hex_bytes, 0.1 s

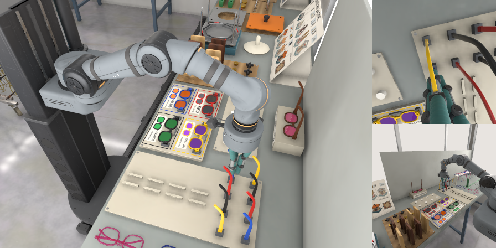R 151 699 488, 0 100 -1, 23 -1 -97, 6. Camera 768, 0 72 70, 100 0 0

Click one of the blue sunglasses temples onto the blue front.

8028057F6800800800FFF
